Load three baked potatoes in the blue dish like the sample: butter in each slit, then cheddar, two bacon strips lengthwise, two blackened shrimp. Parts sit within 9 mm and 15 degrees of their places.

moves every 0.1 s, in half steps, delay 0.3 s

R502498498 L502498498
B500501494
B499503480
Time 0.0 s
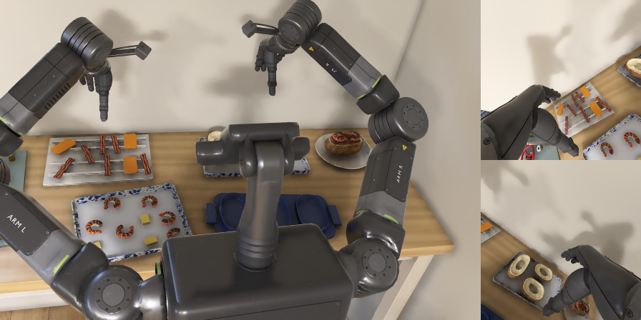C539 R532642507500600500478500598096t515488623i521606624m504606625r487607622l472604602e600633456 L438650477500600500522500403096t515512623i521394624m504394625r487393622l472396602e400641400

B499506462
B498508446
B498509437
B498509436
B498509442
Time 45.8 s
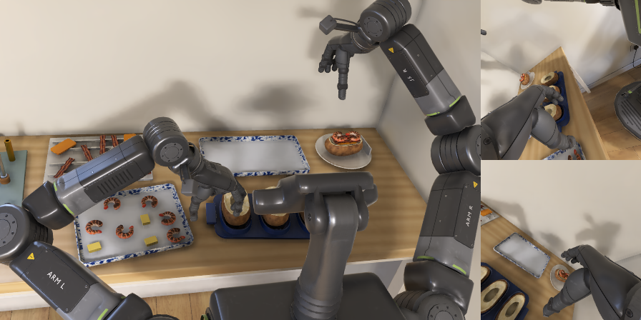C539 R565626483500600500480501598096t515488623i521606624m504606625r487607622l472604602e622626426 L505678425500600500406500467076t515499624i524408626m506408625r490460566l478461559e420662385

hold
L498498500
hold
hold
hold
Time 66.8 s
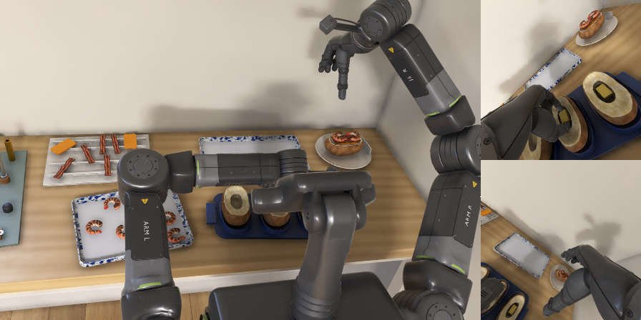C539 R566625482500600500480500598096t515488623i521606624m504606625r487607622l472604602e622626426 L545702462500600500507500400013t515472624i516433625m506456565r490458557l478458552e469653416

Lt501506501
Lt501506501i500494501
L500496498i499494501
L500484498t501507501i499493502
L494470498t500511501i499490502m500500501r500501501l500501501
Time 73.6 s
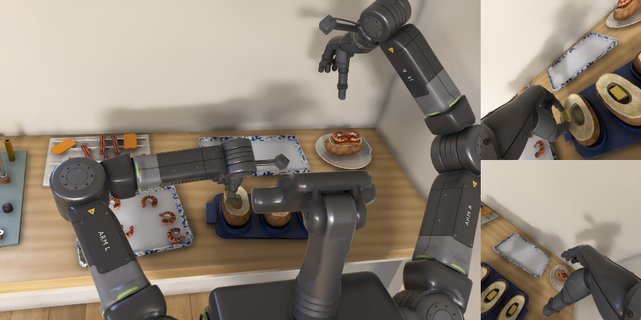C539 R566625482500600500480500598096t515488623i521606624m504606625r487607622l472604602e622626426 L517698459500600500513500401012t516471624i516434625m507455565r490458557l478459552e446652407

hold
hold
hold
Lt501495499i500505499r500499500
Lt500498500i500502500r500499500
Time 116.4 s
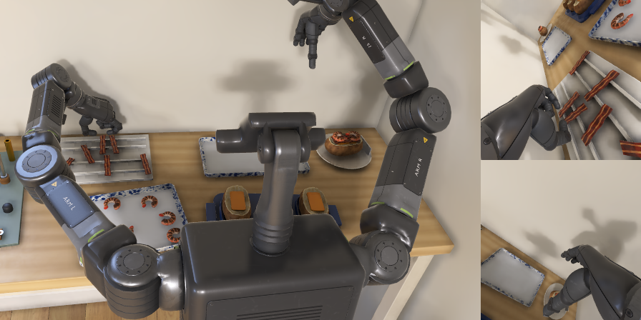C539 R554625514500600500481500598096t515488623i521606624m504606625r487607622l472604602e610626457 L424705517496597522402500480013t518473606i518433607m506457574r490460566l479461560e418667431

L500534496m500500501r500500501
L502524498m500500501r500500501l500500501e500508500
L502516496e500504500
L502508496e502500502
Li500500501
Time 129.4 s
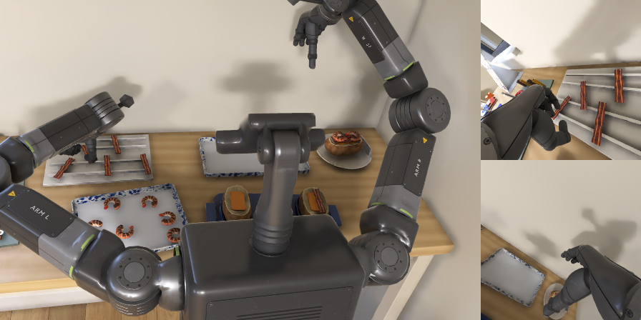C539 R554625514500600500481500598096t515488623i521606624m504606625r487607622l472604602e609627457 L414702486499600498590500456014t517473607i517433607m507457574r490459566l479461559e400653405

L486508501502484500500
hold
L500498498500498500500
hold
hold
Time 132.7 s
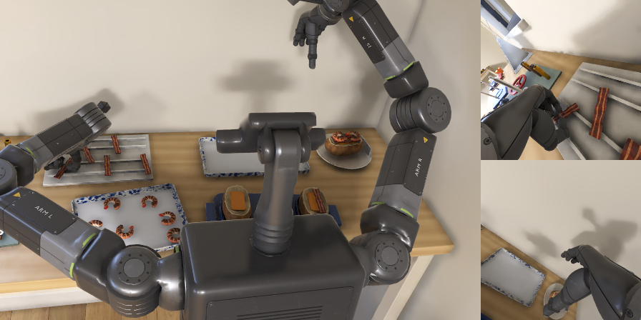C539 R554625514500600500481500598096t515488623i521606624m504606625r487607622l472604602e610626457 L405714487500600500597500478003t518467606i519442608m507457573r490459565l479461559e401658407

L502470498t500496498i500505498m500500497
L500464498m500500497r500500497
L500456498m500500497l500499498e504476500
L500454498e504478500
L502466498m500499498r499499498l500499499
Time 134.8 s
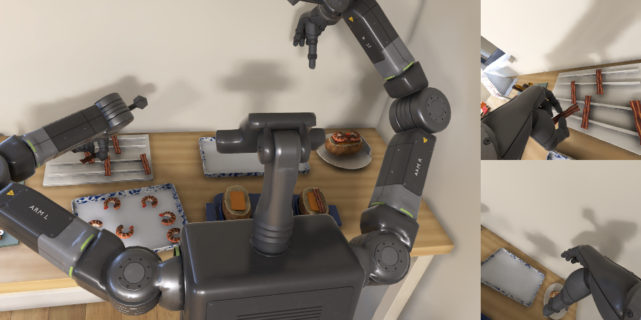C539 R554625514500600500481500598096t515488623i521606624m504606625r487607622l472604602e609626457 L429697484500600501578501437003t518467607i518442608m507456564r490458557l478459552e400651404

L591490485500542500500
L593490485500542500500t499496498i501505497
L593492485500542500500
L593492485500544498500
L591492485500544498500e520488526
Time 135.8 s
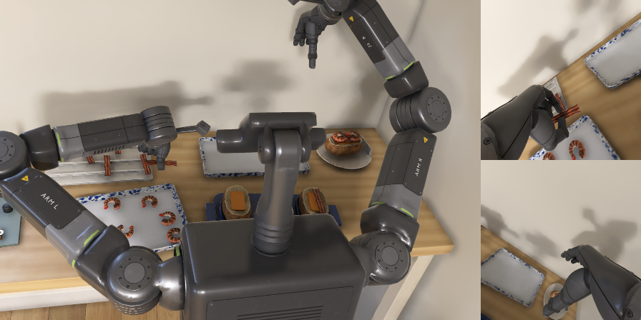C539 R554625514500600500481500598096t515488623i521606624m504606625r487607622l472604602e610626457 L474694477500600501517501401003t517467607i518442608m507456564r490458557l478459552e408646415

L592496483500544500500e535498541
L591494485500544500500e537496541
L591498485500542500500e539496541
L591498485500542498500e543496540
L591498485500542498500
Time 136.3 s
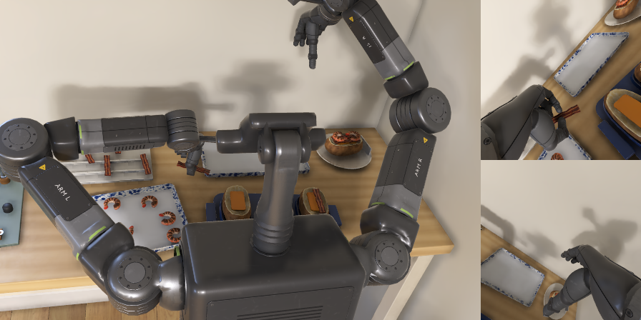C539 R554625514500600500481500598096t515488623i521606624m504606625r487607622l472604602e609626457 L495693474500600500482500402003t517467607i518442608m507456564r490458557l478459552e416644424

L589498485500542498500
L589500485500542500500
L589500485500542500500
L591500485500542500500
L589502485500542498500e557508537
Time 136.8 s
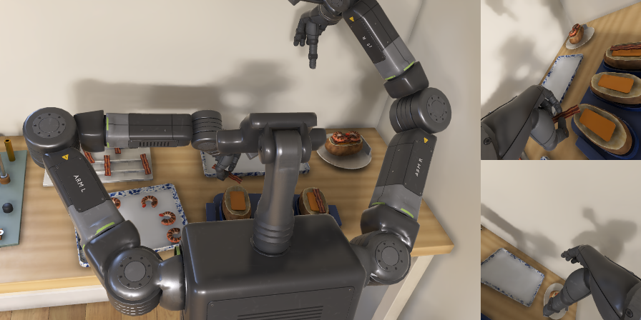C539 R554625514500600500481500598096t515488623i521606624m504606625r487607622l472604602e609626457 L515693472500600500453500412003t517467607i518442608m507456564r490458557l478459552e424644431

L589502485500542498500e559508535
L589502485500542498500e563514535
L592506483500544498500e569520536
L589506485500544500500e570518532
L587508485502542500500
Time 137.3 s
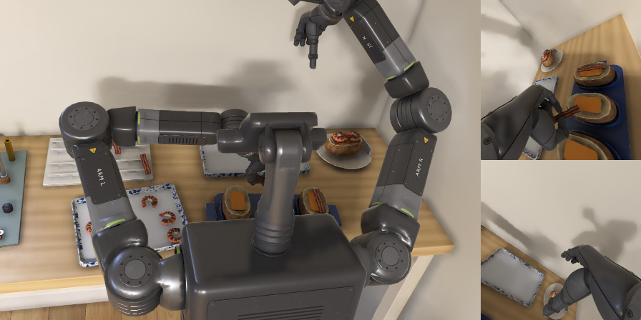C539 R554625514500600500481500598096t515488623i521606624m504606625r487607622l472604602e610626457 L536694469500600500426500433003t517467607i518442608m507456564r490458557l478459552e438645441

L587512485502542498500
L583516485500542498500
L573518486500542498500
L555520490500540500500
L537520491500536498500
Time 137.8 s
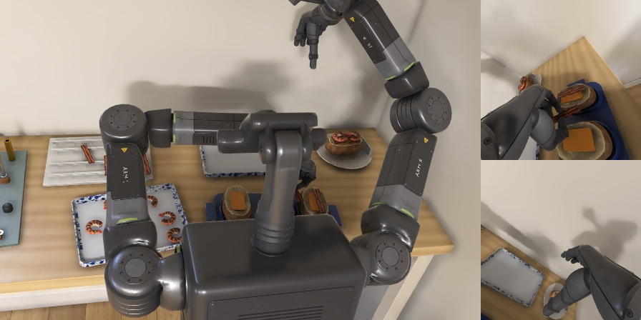C539 R554625514500600500481500598096t515488623i521606624m504606625r487607622l472604602e609626457 L558696466500600500407500463003t517467607i518442608m507456564r490458557l478459552e455650448

L518516495500526498500
L508510497502516498500
L500506498
hold
L498500498500500500500
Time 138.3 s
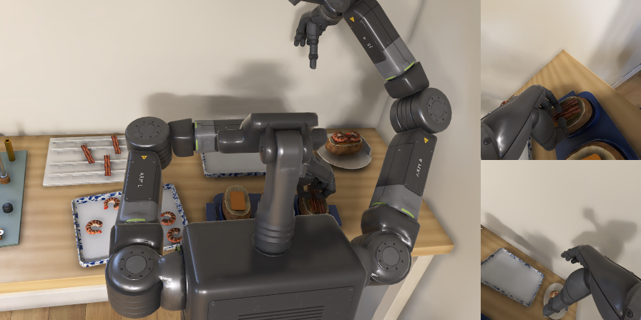C539 R554625514500600500481500598096t515488623i521606624m504606625r487607622l472604602e609626457 L568701464500600500400500491003t517467607i518442608m507456564r490458557l478459552e467659452

hold
hold
hold
hold
L496498496
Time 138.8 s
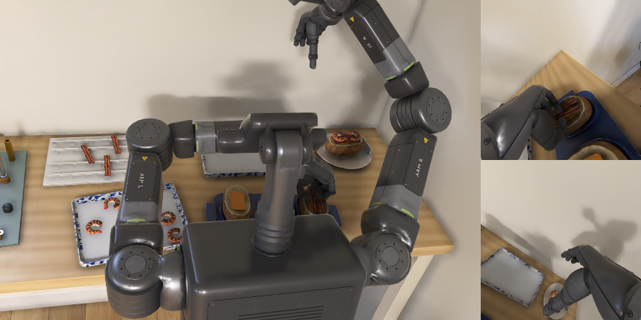C539 R554625514500600500481500598096t515488623i521606624m504606625r487607622l472604602e609626457 L568702464500600500400500491003t517467607i518442608m507456564r490458557l478459552e467660452

L494498496
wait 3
Lt500497498i501504498
Lt500499499i500501499
Lt500501500i500499500
Lt500502500i500499500
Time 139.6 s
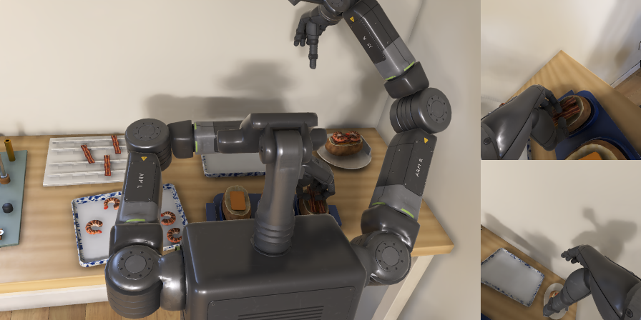C539 R554625514500600500481500598096t515488623i521606624m504606625r487607622l472604602e609626457 L568702464500600500400500491003t517467607i518442608m507456564r490458557l478459552e467660452

Lt500503500i500498500
Lt500503500i499495500m500501504r500501502l500501502
Li499495500m500500506r500501504l501503503
Lt501500500m500501507l500501505
L498494498m500500505e502494500
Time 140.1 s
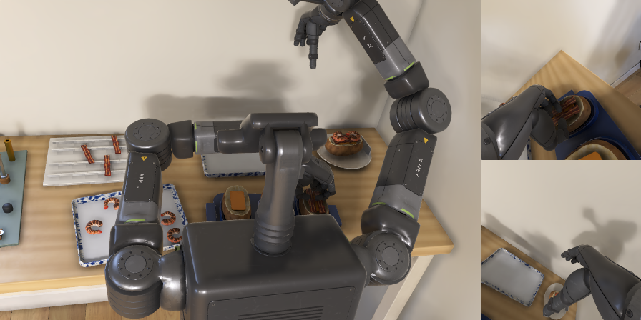C539 R554625514500600500481500598096t515488623i521606624m504606625r487607622l472604602e609626457 L568702464500600500400500491008t517470607i518439608m507456565r490458558l478459552e467660452

L498482498m500500504r500500502l500500502e498472496
L492470499t500502500i500498500r500500502l501501502e496458494
L469466510t500503500i500497500r500500502l501500502e477464492
L442472519502498500500r500500502
L413480531504496500500r500500502l500500501
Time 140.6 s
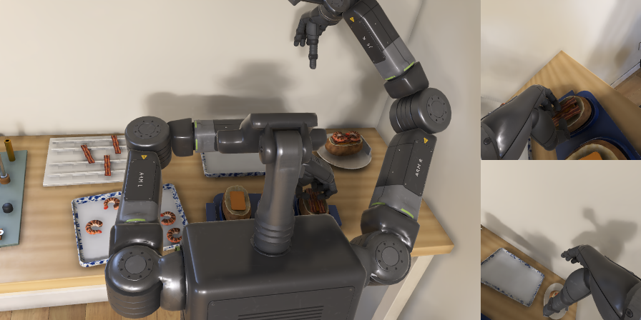C539 R554625514500600500481500598096t515488623i521606624m504606625r487607622l472604602e609627457 L568700464500600500400500491009t518470607i518436608m507457573r490459562l478461557e467658451

L397482538504494500500r500500502l500500501
L386488541504494500500e408504477
L386492541506494500500r500501501e412506473
L386496541506492502500
L386498541506494502500
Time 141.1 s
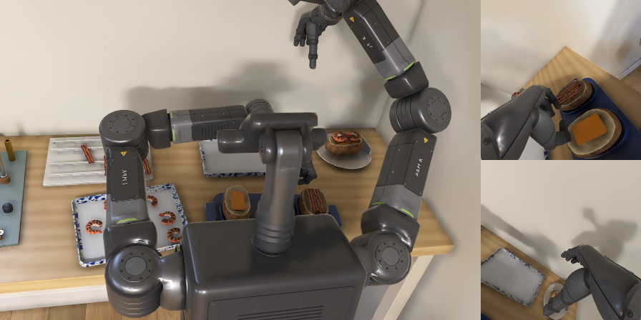C539 R554625514500600500481500598096t515488623i521606624m504606625r487607622l472604602e609626457 L549695472500600503401501488014t518473607i517433608m507456574r490459565l478461560e450654448

L388498541504494502500
L386498541504494500500
L388498541504492500500e437510463
L384502543506492502500
L386502543506494502500
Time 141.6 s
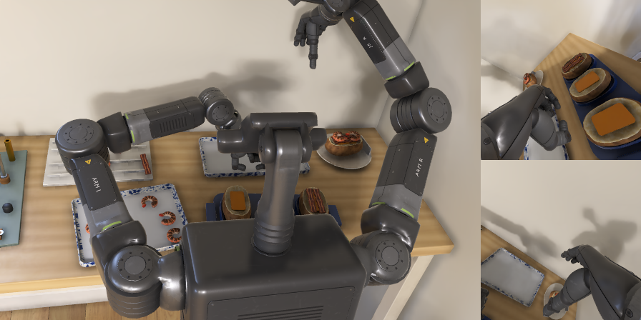C539 R554625514500600500481500598096t515488623i521606624m504606625r487607622l472604602e610626457 L523695482499600507401500483014t518473607i517433608m507456574r490460566l479461560e432658440

L388502541506494502500
L388502541506494500500
L388504541506494502500e463512467
L388504541504494502500e468508469
L388506543504494502500e474508474
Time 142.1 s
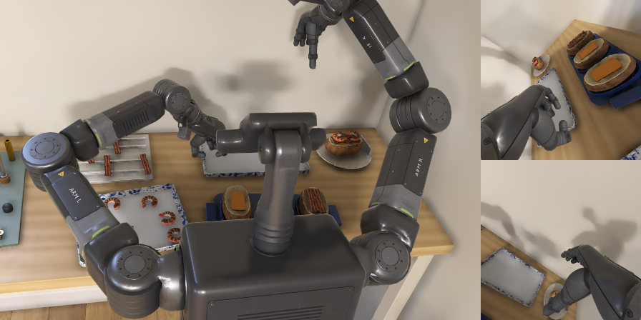C539 R554625514500600500481500598096t515488623i521606624m504606625r487607622l472604602e610626457 L498695491498599511402500478014t518473607i517433608m507456574r490460566l479461560e421660433

L388506543506492502500e479512480
L388508541506492502500e483512485
L390508541506494502500e487510485
L390508541506494502500e494508494
L390510541506494502500e500508502
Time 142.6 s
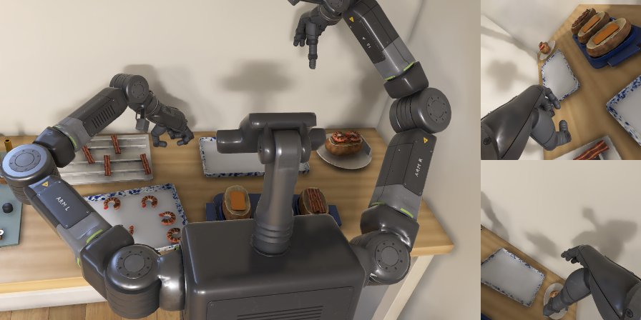C539 R554625514500600500481500598096t515488623i521606624m504606625r487607622l472604602e610626457 L469697503496599515404500472014t518473607i517433608m507456574r490460566l479461560e412664425

L390512541506492502500e504508506
L397518538504494502500e509508511
L405516537506494502500
L426518528506494502500
L448516520504494502500
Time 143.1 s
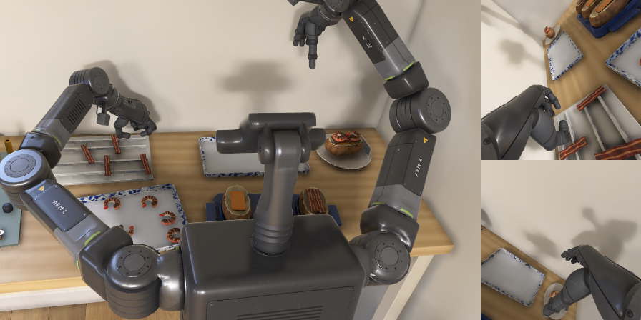C539 R554625514500600500481500598096t515488623i521606624m504606625r487607622l472604602e610627457 L446700512494598518405501468014t518473607i517433608m507456574r490460566l479461560e411665424

L473512510
L490508503502498502500
hold
hold
hold
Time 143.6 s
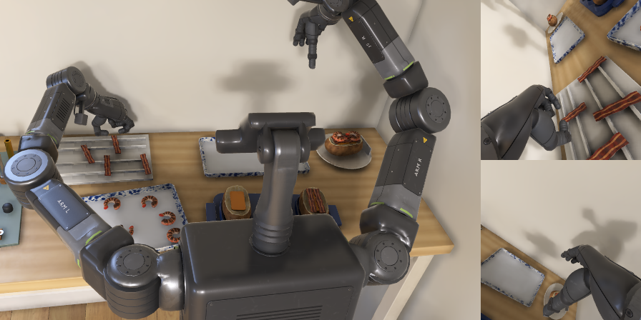C539 R554625514500600500481500598096t515488623i521606624m504606625r487607622l472604602e610626457 L432704518493598521407500464014t518473607i517433608m507456574r490460566l479461560e414667427

hold
hold
hold
L504496498
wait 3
L508506499500504500500
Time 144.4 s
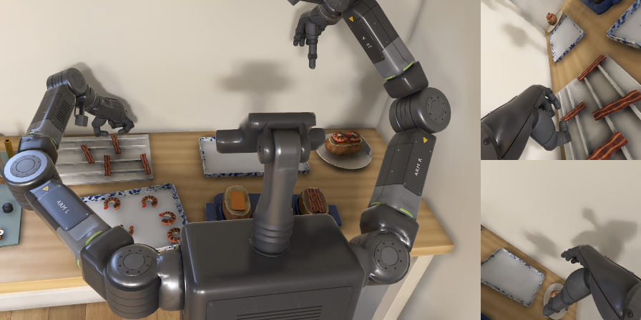C539 R554625514500600500481500598096t515488623i521606624m504606625r487607622l472604602e610626457 L432705518492597521407500464014t518473607i517433608m507456574r490460566l479461560e413667426

L512518499500506500500
L512528499
L506532498
L502532498
L500530498
L500518498
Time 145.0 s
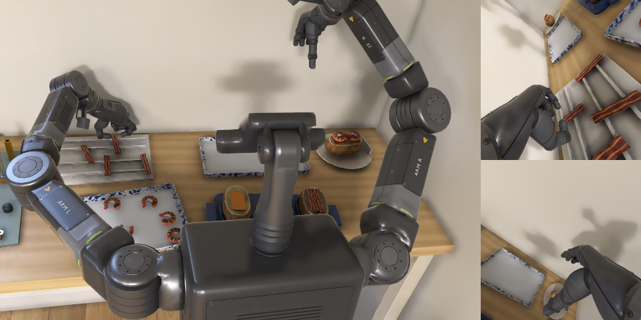C539 R554625514500600500481500598096t515488623i521606624m504606625r487607622l472604602e610626457 L433708518493597521406500467014t518473607i517433608m507456574r490460566l479461560e414669427

hold
L502498498
Lt500497500i500503500
Lt500495500i500505500
Li501505500
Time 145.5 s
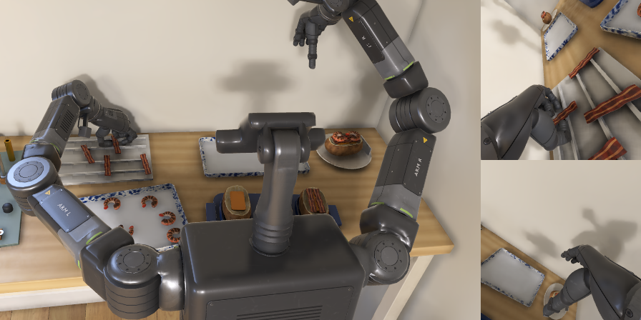C539 R554625514500600500481500598096t515488623i521606624m504606625r487607622l472604602e610626457 L434714518493597521406500467014t518473607i517433608m507456574r490460566l479461560e414672427

Li501505500
Lt500498500i501505500
Li500505500
Lt500497500i500505500
Lt500500499i500502499
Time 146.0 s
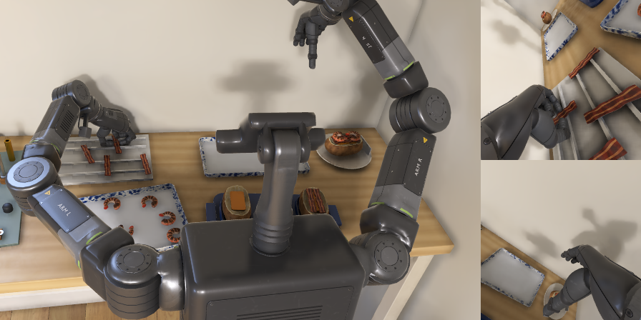C539 R554625514500600500481500598096t515488623i521606624m504606625r487607622l472604602e610626457 L434714518493597521406500467005t518468607i518440608m507456574r490460566l479461560e414672427

Lt501498497i501503497m500500497r500500497l501500497
hold
L500496498t500495498i501504498m500500497r500500497
L500490498m500500497r500500497l500500497
L500480498m500500497r500500497
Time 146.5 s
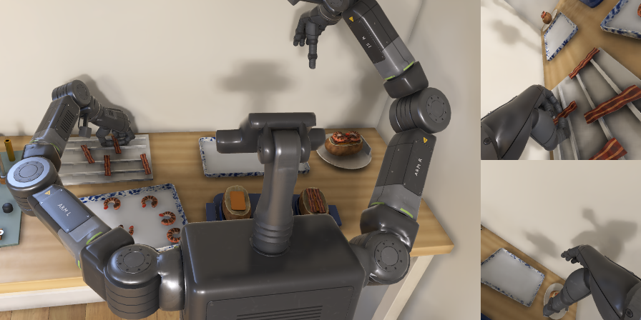C539 R554625514500600500481500598096t515488623i521606624m504606625r487607622l472604602e610626457 L434714518493597521406500467004t518468606i519442608m507456572r490460564l479461557e414672427

L502470498i501505498m500500497r500500497l500499498
L502464498
L502458496m500500497r500499498l500499498e504478504
L502456498t500497499e506474506
L502464498t500498499i500504498r500498499
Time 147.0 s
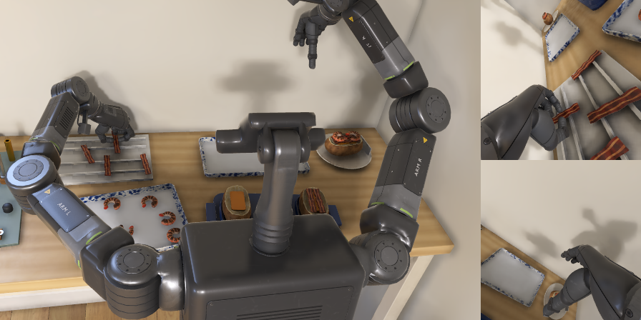C539 R554625514500600500481500598096t515488623i521606624m504606625r487607622l472604602e610626457 L434710518493597521406500466003t518467607i519442608m507456568r490460560l479460554e414671427

Lm500500501r499499501l500500501
Lm500500502
hold
hold
L515486489500502500500
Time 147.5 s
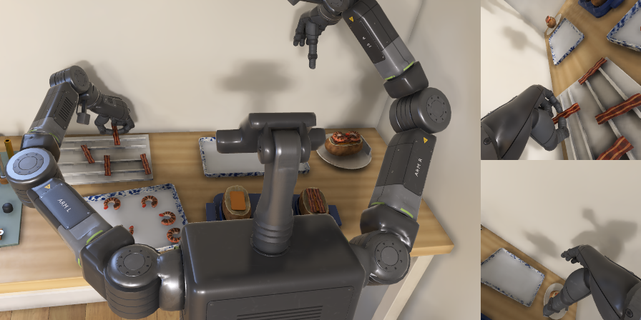C539 R554625514500600500481500598096t515488623i521606624m504606625r487607622l472604602e610626457 L434704518493597521406500467003t518467607i518442608m507456566r490459559l478460554e414667427

L534474481500504500500
L561468469500506500500
L582470458500506500500
L598474452500506500500
L604476448500506500500e487488483
L609482446500506500500
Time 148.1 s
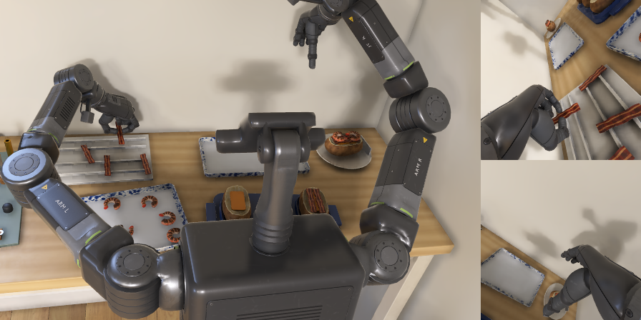C539 R554625514500600500481500598096t515488623i521606624m504606625r487607622l472604602e610626457 L439700516493597521405500468003t518467607i518442608m507456567r490459559l478460554e413666425

L609484444500506500500
L611488445500506498500
L611488445500506498500
L611490445500506498500e513486515
L609490444500506500500e519480520
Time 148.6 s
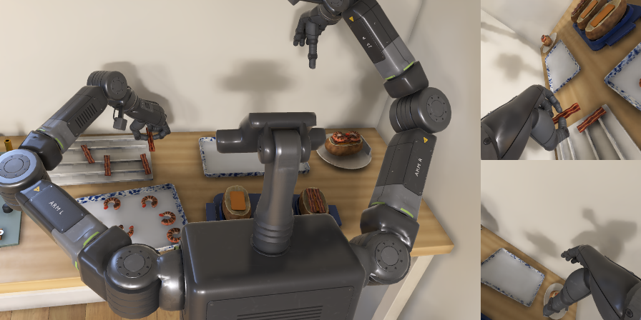C539 R554625514500600500481500598096t515488623i521606624m504606625r487607622l472604602e610626457 L465696503493597522404499473003t518467607i518442608m507456567r490459559l478460554e410663422

L611492445498508500500e524478524
L609494444
L609496444500506498500
L609498444500506500500
L609498446500508500500
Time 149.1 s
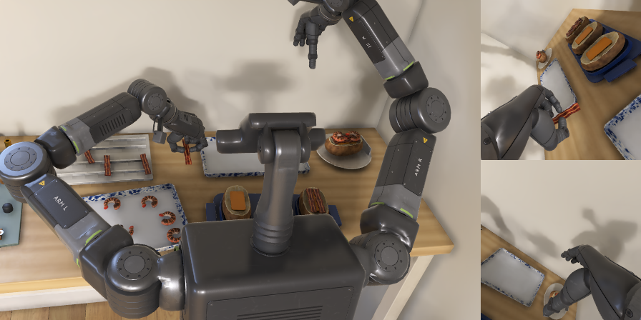C539 R554625514500600500481500598096t515488623i521606624m504606625r487607622l472604602e610626457 L491694490495597522402500478003t518467607i518442608m507456567r490459559l478460554e414659426

L609502444500508500500
L609504444500506498500e557480541
L609506444500506498500e565478541
L609508444500506500500e571478542
L605514446500506500500e575484540
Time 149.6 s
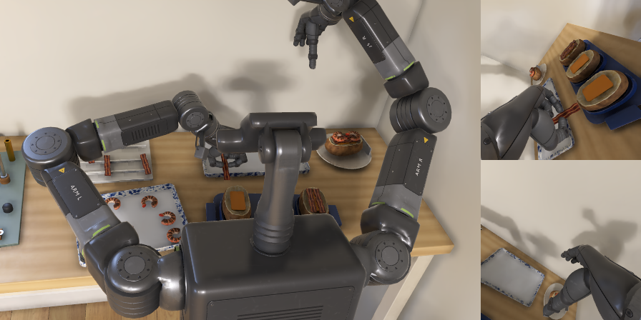C539 R554625514500600500481500598096t515488623i521606624m504606625r487607622l472604602e610626457 L517694478496597522401500484003t518467607i518442608m507456567r490459559l478460554e425656436

L594518451500506500500
L582524458500506498500
L557526470500506498500
L536526479500506498500
L515518489
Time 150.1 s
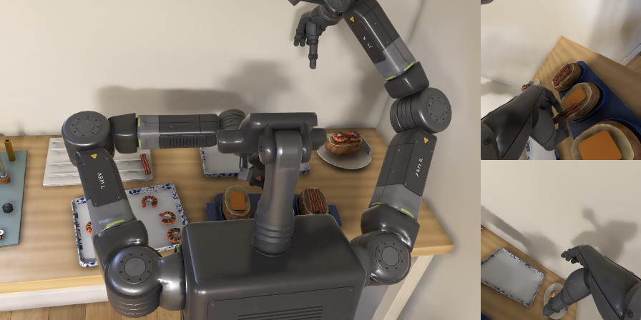C539 R554625514500600500481500598096t515488623i521606624m504606625r487607622l472604602e610626457 L541698466497598522401499488003t518467607i518442608m507456567r490459559l478460554e443652445

L504510494
hold
L498500498
hold
hold
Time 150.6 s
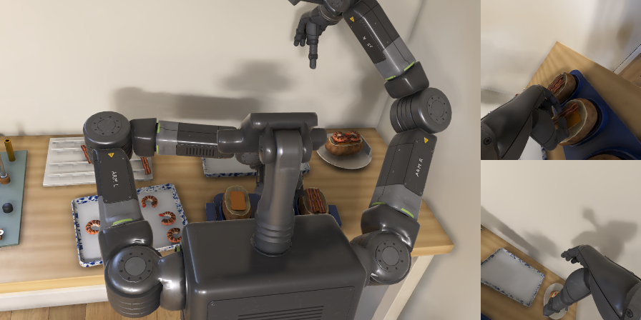C539 R554625514500600500481500598096t515488623i521606624m504606625r487607622l472604602e609626457 L548702463498598522400500491003t518467607i518442608m507456567r490459559l478460554e447654447

hold
hold
L496498498
L494498498
hold
hold
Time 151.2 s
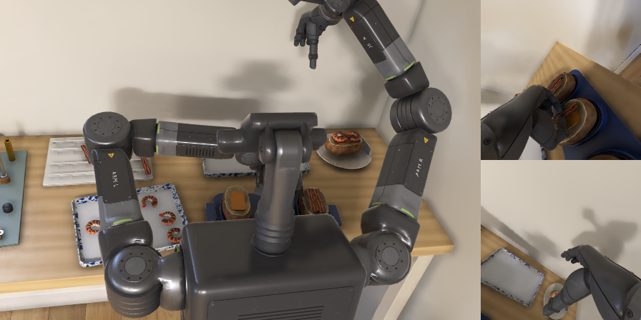C539 R554625514500600500481500598096t515488623i521606624m504606625r487607622l472604602e610626457 L548703463498598522400500491003t518467607i518442608m507456567r490459559l478460554e447654447

hold
Lt500498499i500502499m500500501r500500501l501500501
Lt500499500i500501500m500500501r500500501l500500501
Lt500501500i500499500m500500499r500500499l500500499
Lt500502500m500500499r500500499l500500499
Lt500503500i500498500
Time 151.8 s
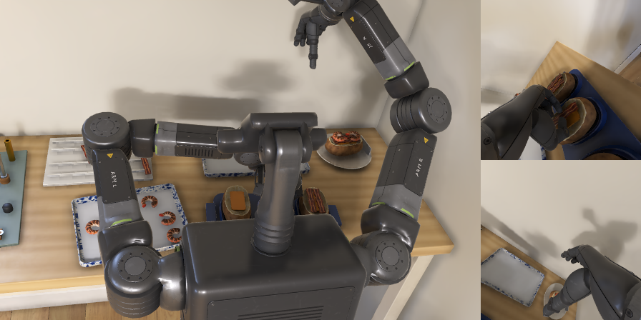C539 R554625514500600500481500598096t515488623i521606624m504606625r487607622l472604602e610626457 L547703463498598522400500491003t518467607i518442608m507456567r490459560l478460554e446654446

Lt500503500i499494500m500500503r500500502l500500502
Lt500501500m500500505
Lm499500505
L498496498t500500499m499500504r500500502l501500502
L498484498
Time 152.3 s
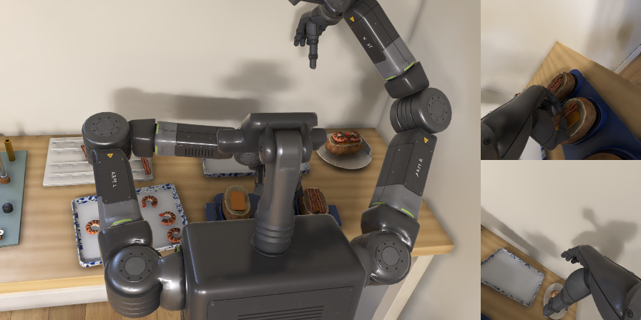C539 R554625514500600500481500598096t515488623i521606624m504606625r487607622l472604602e610626457 L547703463498598522400500491009t518471607i518438608m507457569r490459560l478460555e446654446

L494472500t500502499i500498499r500500502
L473466510500498500500t500503500m500500501r500500502l500500502
L446468520498496500500r500500502
L417474532494494500500i500499500
L399482536492492499500r500501501l501501501
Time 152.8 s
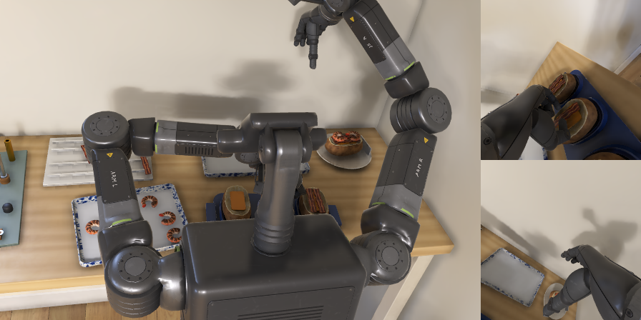C539 R554625514500600500481500598096t515488623i521606624m504606625r487607622l472604602e610626457 L547700463498598522400500491011t518471606i517434608m506457574r490459563l478460557e445653446

L390490541492492499500r500501501e421516460
L388494543494492500500e425514456
L390498543494492500500
L390500541492492499500
L392502542492492499500
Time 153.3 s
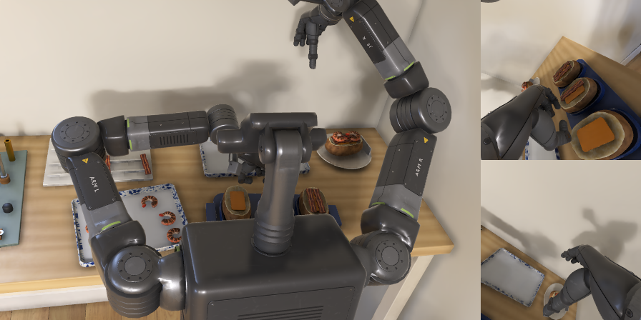C539 R554625514500600500481500598096t515488623i521606624m504606625r487607622l472604602e609626457 L529695470498598518401500486014t518473606i518433608m506457574r490460565l479461559e431655440

L390502541492492499500
L392504542494492500500
L392506542494492500500e465514465
L392508544492492499500e470512470
L390510543492490499500e476512474
